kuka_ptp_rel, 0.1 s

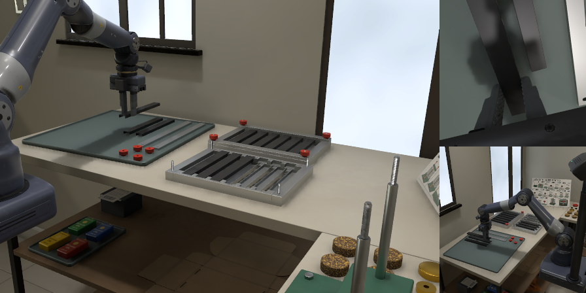R joints -8 54 55 0 71 4, 638 86 82, -1 0 -100, 7 -100 0, 25. Torso joints 511. Base. Camera -505 -889 445, 83 46 -31, 49 -87 1

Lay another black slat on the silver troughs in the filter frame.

PTP_REL {A1 2.06, A2 -1.65, A3 3.01, A4 -0.02, A5 -1.37, A6 -2.05}
GRIP(0.4)
